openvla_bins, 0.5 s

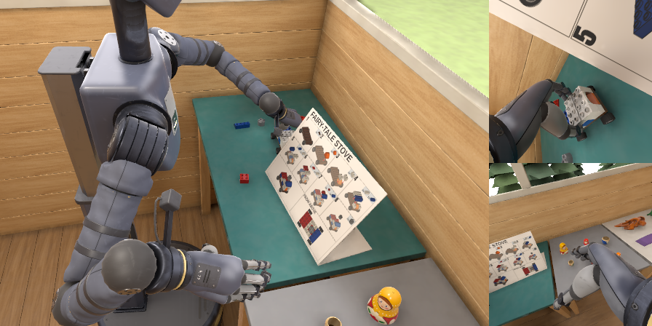R -17 175 673, 20 9 97, 94 27 -22, 96, tips 15 -12 123, 21 106 124, 4 106 125, -13 107 122, -28 104 102. L 172 -115 1445, -10 43 90, -99 6 -14, 62, tips 15 -8 124, 23 -85 125, 6 -85 125, -10 -43 56, -22 -42 50. Base. Camera 1723, 5 -74 -67

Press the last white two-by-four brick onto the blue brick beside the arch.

128 128 128 128 128 128 255 128 128 128 128 128 128 128 128 128 128 128 128 128 128 128 127 117 118 99 128 123 198 128 133 128 128 124 128 128 124 128 128 130 134 128 129 133 128 128 128
